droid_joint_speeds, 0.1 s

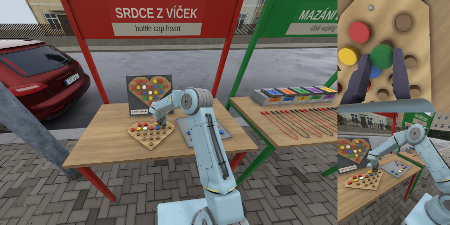R joints -4 46 26 90 -66 60 -95, 639 146 64, 24 -25 -94, -71 -71 1, 30. Torso joints 508. Base. Camera 26 176 659, 78 -8 -62, -10 -100 0

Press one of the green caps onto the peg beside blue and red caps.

[0.02, 0.13, 0.03, 0.06, -0.15, -0.11, 0.21, 1.00, -0.005, 0.000, 0.000, 0.00]
